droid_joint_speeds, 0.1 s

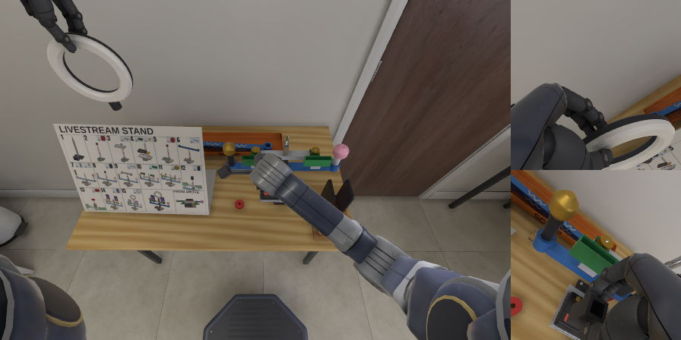R joints 16 29 -65 97 -3 -85 52, 480 -17 210, 1 0 -100, 100 -2 1, 20, tips 15 28 124, 24 63 126, 7 64 125, -10 42 57, -22 41 52. L joints 55 97 -52 71 74 -92 14, 577 363 578, 0 0 -100, -100 -1 0, 16, tips 16 -30 125, 25 -61 126, 6 -61 125, -10 -43 56, -22 -42 51. Torso joints 714. Base. Head 0 55. Camera 106 2 804, 57 0 -82, 0 -100 0

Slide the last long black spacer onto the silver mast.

[-0.12, 0.54, 0.44, 0.14, 0.49, -0.47, -0.26, 0.94, 0.000, 0.000, 0.000, 0.000, 0.000, 0.000, 0.000, 0.000, 0.000, 0.000, 0.000, 0.000, 0.000, 0.000, 0.000, 0.00, 0.00, 0.00, 0.00, 0.00, 0.00, 0.00, 0.99, 0.006, 0.000, -0.010, 0.001, 0.015, -0.008, 0.000, 0.000, 0.000, 0.000, 0.000, 0.000, 0.000, 0.000, 0.000, 0.000, 0.000, 0.000, 0.00, 0.00, 0.00]
